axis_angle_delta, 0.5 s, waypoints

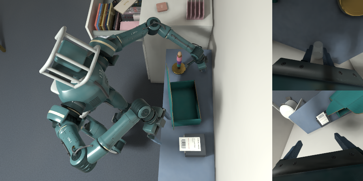R 523 -91 386, 44 0 -90, 0 100 0, 110. L 564 485 26, 23 16 -96, -55 84 0, 32. Base. Camera 653 -362 1456, -27 34 -90, 91 40 -13

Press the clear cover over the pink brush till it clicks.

left position: -1.5 -1.1 5.6; rotation: -0.39 0.13 0.91 0.1; gripper: 0.0
base: 0.0 0.0 0.0
